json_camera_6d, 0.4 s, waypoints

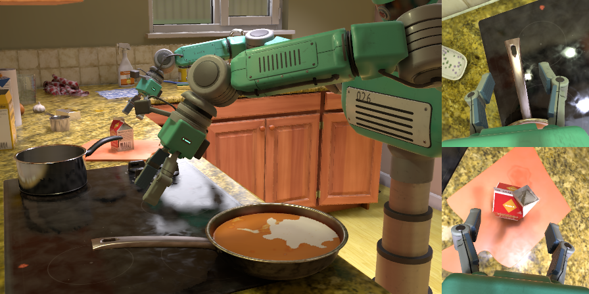R -302 -110 1718, -49 86 -13, -57 -21 79, 94. L -126 72 855, -54 84 4, -32 -25 92, 70. Base. Camera 455, -1 -96 -26
{"right": {"position": [-0.302, -0.110, 1.718], "rotation": [-0.656, -0.465, -0.594, -0.572, -0.206, 0.794], "gripper": 0.094}, "left": {"position": [-0.126, 0.072, 0.855], "rotation": [-0.780, -0.480, -0.400, -0.318, -0.246, 0.916], "gripper": 0.070}, "base": [0.000, 0.000, 0.000]}

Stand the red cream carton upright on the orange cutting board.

{"right": {"position": [-0.297, -0.161, 1.728], "rotation": [-0.658, -0.462, -0.595, -0.573, -0.205, 0.793], "gripper": 0.094}, "left": {"position": [-0.126, 0.073, 0.855], "rotation": [-0.781, -0.480, -0.400, -0.318, -0.245, 0.916], "gripper": 0.070}, "base": [0.000, 0.000, 0.000]}
